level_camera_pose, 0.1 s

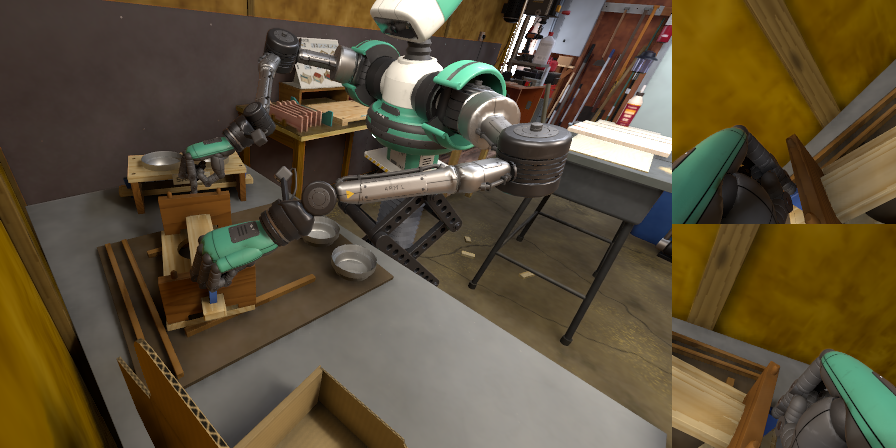R -283 375 675, -23 95 -23, -88 -30 -37, 0, tips 21 44 81, 17 49 125, 6 44 74, -10 40 66, -22 39 60. L -155 380 390, -31 95 -2, 86 29 41, 0, tips 21 -44 80, 17 -49 125, 6 -43 74, -10 -40 66, -22 -39 60. Base. Camera 502, 6 53 84, 99 -11 0
R429594419477595477412470463000t500500500i500500500m500500500r500500500l500500500 L461595347469595498586529541000t500500500i500500500m500500500r500500500l500500500 B500500500

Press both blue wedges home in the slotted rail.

R429599419479595479411472463000t500500499i499505501 L461600347471596499587527542000t500499501i500501500
